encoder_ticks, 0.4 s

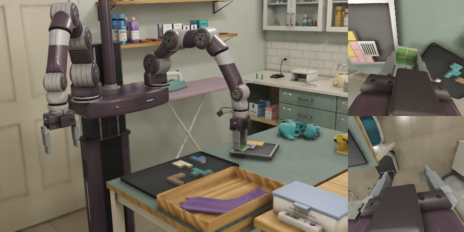R joints 43 19 25 104 0 32 -43, 323 -433 196, 0 0 -100, 0 -100 0, 94. L joints 13 46 28 77 1 29 2, 493 283 69, 1 0 -100, 26 -97 1, 50. Torso joints 829. Base. Camera 1657 -1014 656, -75 61 -25, 64 77 -4
2539,2261,2336,3235,2049,2408,1556,94,2190,2575,2361,2924,2057,2373,2069,50,829,0,0,2048

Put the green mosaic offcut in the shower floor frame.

2539,2261,2336,3236,2048,2408,1557,94,2342,2665,2299,2808,2048,2462,2007,40,829,0,0,2048
